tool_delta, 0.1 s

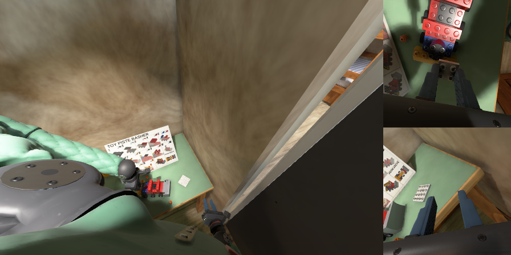R 98 841 220, -18 39 90, 89 45 -1, 35. L -310 772 283, 0 100 -1, 10 -1 -100, 25. Base. Head 25 45. Camera 916, 0 71 70, 100 0 0

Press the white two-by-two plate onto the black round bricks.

R500500500 L512479513501500505477 B500500500 E499500
